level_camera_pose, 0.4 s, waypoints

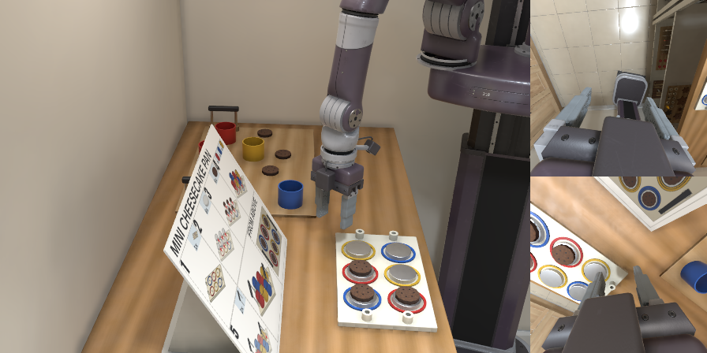R 144 658 1056, 0 100 -1, -70 1 71, 53. L 661 500 827, 0 100 0, -95 0 32, 94. Base. Camera 1594, 0 47 88, 100 0 0
R536664514500600499430501571053 L665625457500600500405500532094 B500500500

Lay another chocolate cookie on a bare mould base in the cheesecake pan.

R521663550500600500430500571053
